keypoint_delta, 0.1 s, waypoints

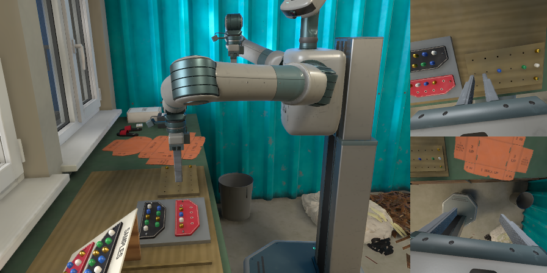R 127 201 1496, 0 100 0, 10 0 99, 128. L -104 464 1042, 0 100 -1, -7 1 100, 24. Base. Camera 537, -1 29 96, 100 3 0

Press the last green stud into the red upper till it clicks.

R500500500500500499500500499 L496500547499500501498500501 B500499500
